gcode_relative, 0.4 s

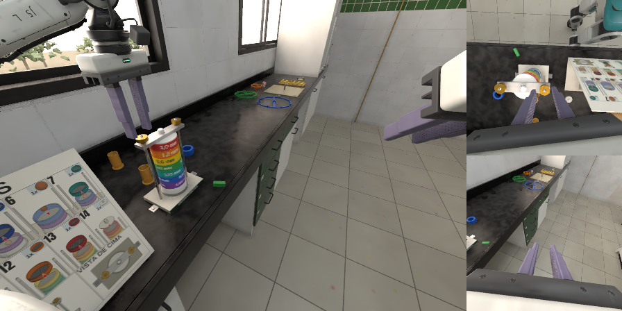R 510 -103 1227, 73 16 -67, 21 -98 0, 30. L 422 424 1165, 0 0 -100, -99 -12 0, 41. Base. Head 25 34. Camera 150 38 1366, 75 35 -57, 43 -90 0

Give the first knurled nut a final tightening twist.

T2 G91 G1 X17.8 Y-1.5 Z17.5 A-0.1 B0.1 C15.0 S43.6
